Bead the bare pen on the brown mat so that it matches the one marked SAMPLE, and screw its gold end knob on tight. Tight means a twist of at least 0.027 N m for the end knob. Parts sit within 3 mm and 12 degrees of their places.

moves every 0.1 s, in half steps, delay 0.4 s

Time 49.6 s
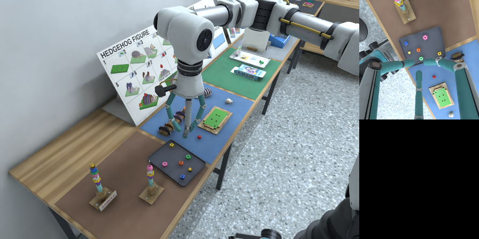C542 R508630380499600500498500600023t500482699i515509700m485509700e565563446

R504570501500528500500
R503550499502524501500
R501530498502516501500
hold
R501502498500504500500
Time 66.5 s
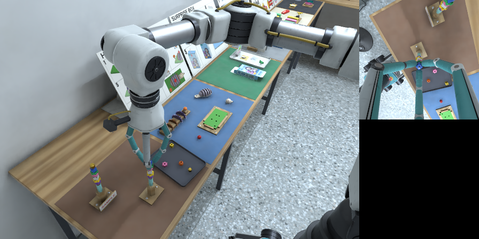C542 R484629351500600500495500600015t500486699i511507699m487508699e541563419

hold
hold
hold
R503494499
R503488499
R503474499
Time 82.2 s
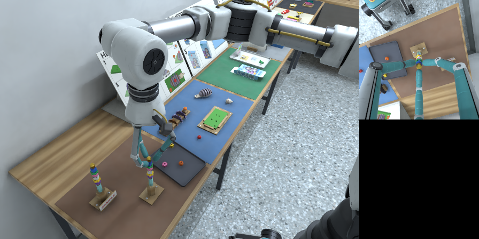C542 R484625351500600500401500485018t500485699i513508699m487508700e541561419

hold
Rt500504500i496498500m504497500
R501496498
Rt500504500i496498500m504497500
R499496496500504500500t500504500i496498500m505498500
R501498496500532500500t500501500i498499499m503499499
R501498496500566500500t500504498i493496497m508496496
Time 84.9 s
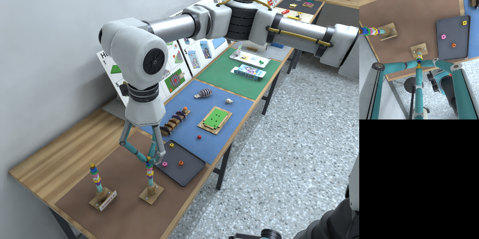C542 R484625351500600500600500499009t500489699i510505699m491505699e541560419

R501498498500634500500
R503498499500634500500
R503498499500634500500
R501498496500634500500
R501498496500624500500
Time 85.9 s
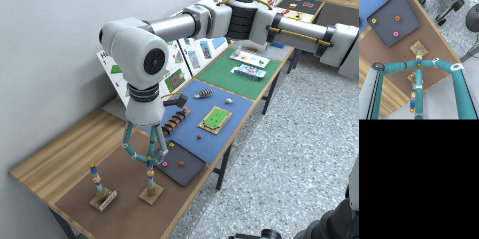C542 R484625351500600500463500407008t500489699i509505699m491504699e541559419

hold
Rt500502499i497499499m503498499
Rt500499500i500500501m501500500
Ri501500500m499500500
Rt500499500i501501500m498501500
Rt500498500i502501499m498501500
Rt500498500m498501500
Rm497502500
Ri501501500
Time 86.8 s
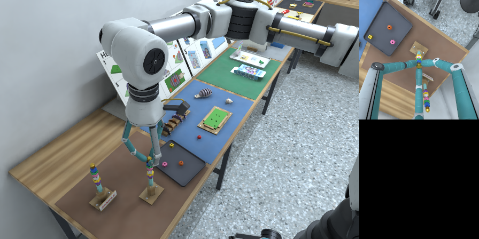C542 R484625351500600500449500414011t500487699i511506700m490505700e541559419

hold
Ri501501501
R503498497500482500500t500499501
R503498497500450500500
R501498496500414500500
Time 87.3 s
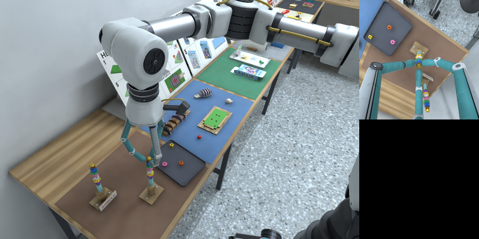C542 R484625351500600500449500414017t500485699i513507699m487507700e541559419

R501498498502388501500
R501498498502374501500
R501498498502368501500
R501496496500366500500
R501498496500366500500
R501498496500366500500
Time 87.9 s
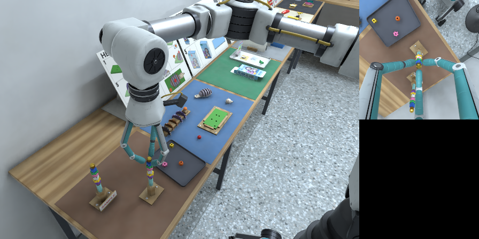C542 R484625351500600500488500401019t500484700i514508700m487507700e541559419

R501498498502366501500
R501498498502366501500
R501498498502366501500
R503498499500366500500
R503498499500364500500
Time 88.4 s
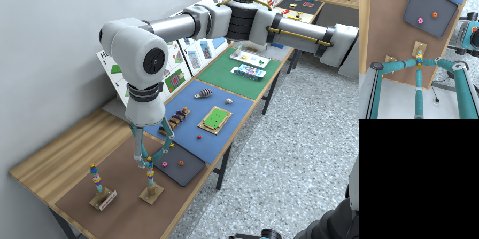C542 R484625350500600499576500435019t500484700i514508700m487507700e541560419

R503498499500364500500
R501498496500366500500
R501498496500366500500
R501498496500366500500
R501498498502366501500
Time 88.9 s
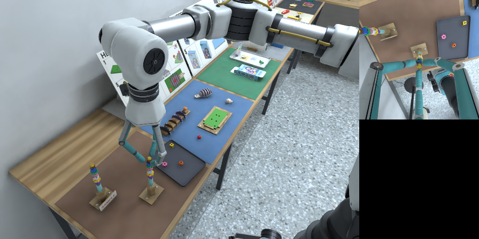C542 R484625351500600500596500529019t500484700i514508700m487507700e541560419

R501498498502366501500
R501498498500366500500
R501498498500364500500
R501498498500366500500
R501498498500366500500
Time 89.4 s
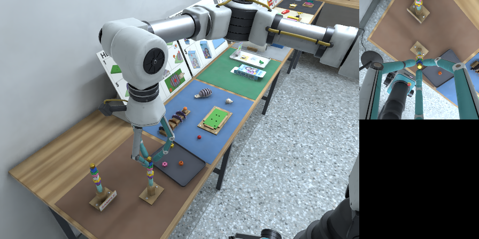C542 R484625351500600500527500596019t500484700i514508700m487507700e541560419

R501498496500366500500
R501498496500364500500
R501498496500370500500
R501498498502382501500
R503498499502410501500
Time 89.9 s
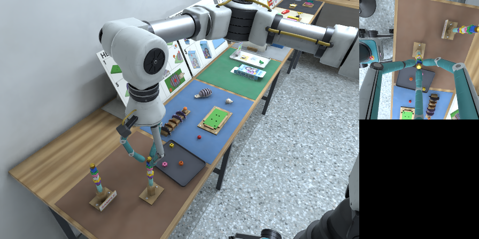C542 R484625351500600500434500575019t500484700i514508700m487507700e541561419

R503498499500448500500
hold
hold
hold
R501498496502500501500t500504500i497498500m503499500
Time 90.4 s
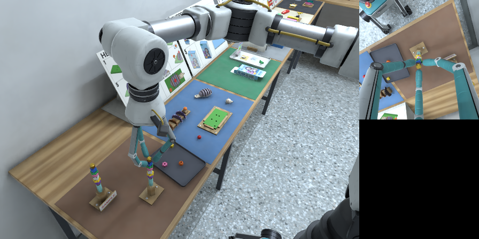C542 R484625351500600500400500493019t500484700i514508700m487507700e541561419

Rt500506500i495497500m505497500
R501500496t500506500i495497500
Rt500506500i495497500m505497500
R501500498t500504498i496498498m504498498
Rt500507497i492495496m509495496
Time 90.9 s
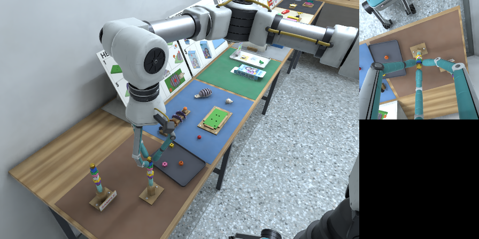C542 R484625351500600500401500484015t500487700i512507700m488507700e541561419

Rt500506497
Rm508495497
R501498498500506500500
R501498498500534500500
R501498498500568500500
R501498496500600500500
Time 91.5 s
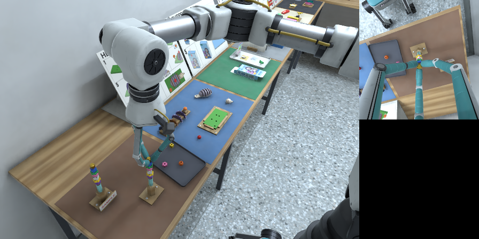C542 R484625351500600500401500484008t500490700i509506699m491506700e541561419

R501498496500620500500
R501498496500630500500
R501498498500634500500i492497497m507495497
R503498499500634500500
R503498499500634500500
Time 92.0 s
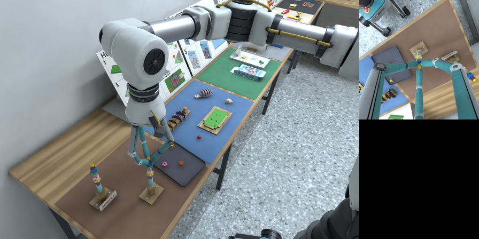C542 R484625351500600500401500516008t500490699i510505699m491506700e541561418

R501498496499634502500
R501498496499634502500
R501498496500634500500
R501498498500634500500
R501498498500636500500
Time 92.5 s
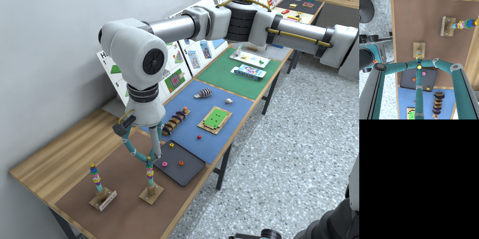C542 R484625351500600500459500591008t500491699i510505700m491506699e541561418

R501498498502636501500e503494503
R503498499500634500500
R501498498500634500500
R501498496500634500500
R501498496500634500500
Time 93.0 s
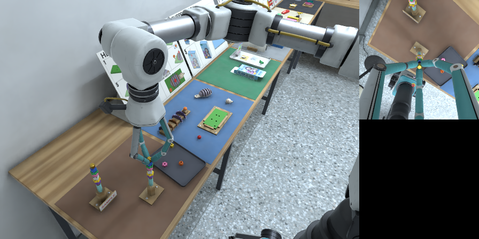C542 R484625351500600500554500584008t500491699i509505699m491506699e541561419

R501498496500634500500
R501498498500634500500
R501498498500636500500
R501498498500636500500
R501498496500636500500
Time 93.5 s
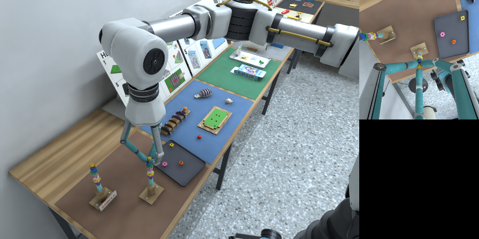C542 R484625351500600500600500500008t500491699i510505700m491506699e541560419

R501498496500634500500
R501498496500634500500i491498497
R501498496500632500500
R501498498500624500500
R501498498500608500500
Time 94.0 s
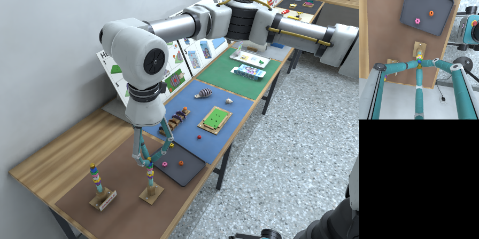C542 R484625351500600500545500410008t500491699i510505700m491506699e541560419

R501498498500572500500
hold
hold
Rt500505499i492496497
hold
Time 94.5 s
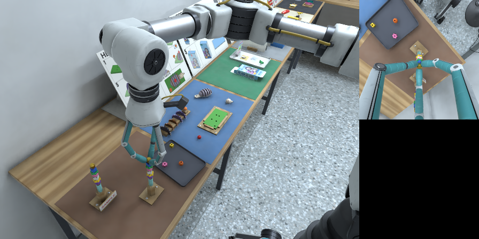C542 R484625351500600500457500410008t500491699i509506699m491506700e541559419

Rt500504499i494497498m506496498
Rt500501499i498499499m502499499
Rt500500499i500501500m499500500
Rt500499500i501501500m499501500
Rt500498500i501501500m498501500
Rt500497500i502501500m498501500
Rt500497500i503502500m497501500
Rt500497500i502501500m498501500
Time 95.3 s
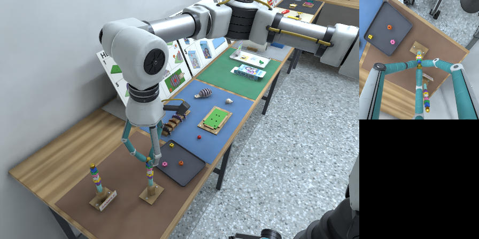C542 R484625351500600500449500414011t500489700i511507700m489507700e541559419

hold
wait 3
R503498497500494500500
R503498497500468500500
R501498496500434500500
R501498498500400500500
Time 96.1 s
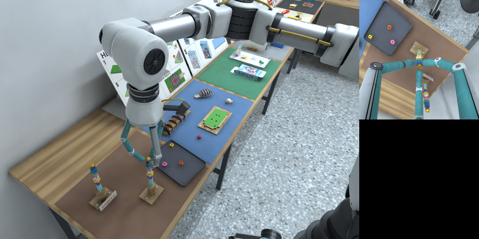C542 R484625351500600500449500414018t500485699i513508700m486508700e541560419

R501498498502380501500
R501498498502370501500
R501496498502366501500
R501496496501366498500
R501498496501366498500
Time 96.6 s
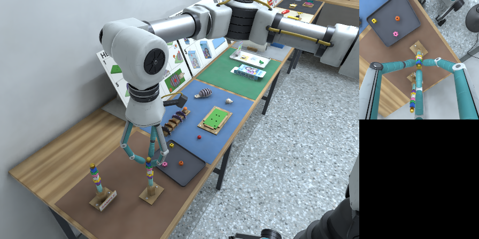C542 R484625351500600500497500400018t500485699i513508700m486508700e541560419

R501498496500366500500
R501498498500364500500
R503498499500364500500
R503498499502364501500
R501498496500366500500
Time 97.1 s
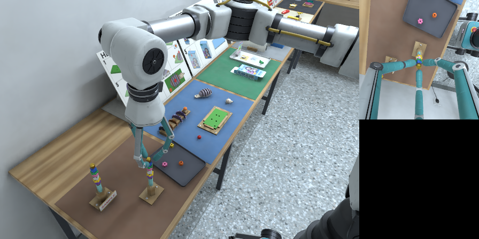C542 R484625350500600500582500443018t500485699i513508700m486508700e541560418

R501498498500366500500
R501498498500366500500
R501500498500366500500
R501498496500366500500
R501498496500366500500
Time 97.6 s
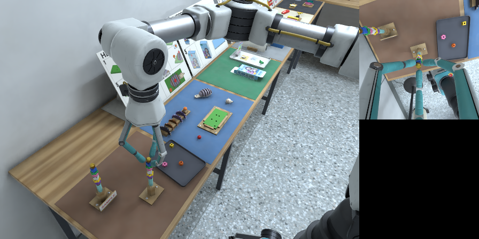C542 R484625351500600500592500539018t500485699i513508700m486508700e541560418

R501498496500366500500
R503498499500366500500
R503498499500364500500
R501498498500364500500
R501498498500366500500
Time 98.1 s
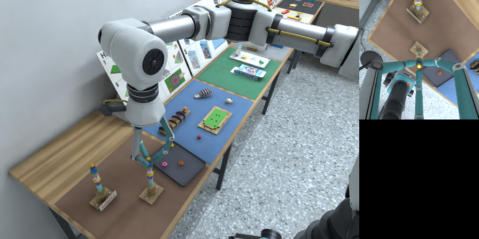C542 R484625351500600500527500596018t500485699i513508700m486508700e541560418

R501498498500366500500
R501498498500366500500
R501498496500366500500
R501498496500376500500
R501498496500392500500
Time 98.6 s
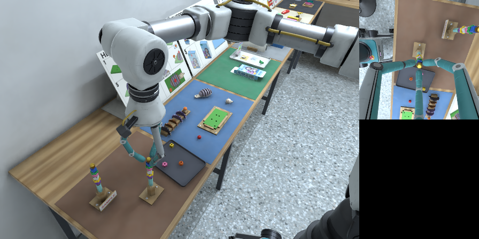C542 R484625351500600500426500568018t500485699i513508700m486508700e541561419

R501498498500430500500
R501498498500464500500
hold
hold
hold
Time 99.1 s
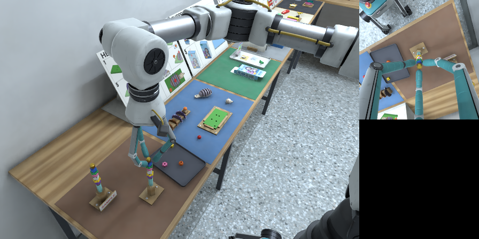C542 R484625351500600500400500493018t500485699i513508700m486508700e541561419

Rt500503500i497498500m503498500
R501500496t500505500i495497500m505497500
Rt500505500i495497500m505497500
R501500496502506501500t500505500i495497500m505497500
R501500498502534501500t500502499i496497498m504498498
R501500498500568500500t500505497i492495496m508495496
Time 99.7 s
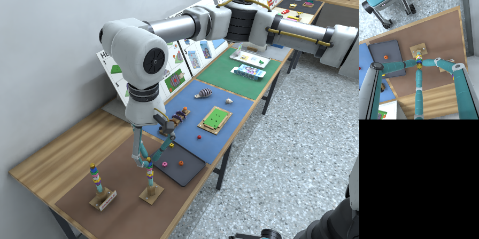C542 R484625351500600499401500484015t500487699i512507700m488507700e541561419

R501500498500600500500
R501498498500620500500t500505498i493497497
R501498496500630500500t500505499m506496498
R501498496500634500500
R501498496500634500500
